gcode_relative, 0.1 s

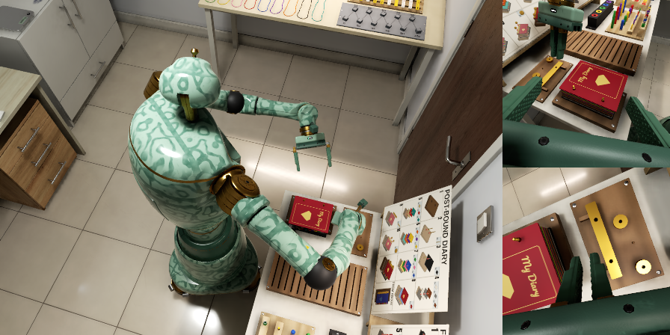R 421 -396 102, 30 25 -92, 54 -84 -5, 12. L 433 -167 200, -38 -81 -45, -85 49 -18, 110. Base. Camera -187 -711 1521, 27 44 -86, 84 -55 -2

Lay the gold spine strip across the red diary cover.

T1 G91 G1 X3.4 Y-5.0 Z-3.4 A-2.2 B2.6 C1.5 S11.8
